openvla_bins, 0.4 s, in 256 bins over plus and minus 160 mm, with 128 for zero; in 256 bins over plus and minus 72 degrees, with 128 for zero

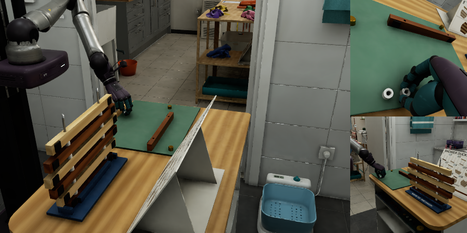R -213 -22 1565, 8 86 51, 69 32 -65, 9, tips 15 33 123, 24 57 125, 6 58 125, -10 40 62, -21 40 56. Base. Camera 689, 0 -90 -44

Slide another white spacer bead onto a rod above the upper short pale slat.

128 125 127 128 128 128 0 127 129 128 128 128 128 128 128 128 128 128 125 128 128 126 128 128 128
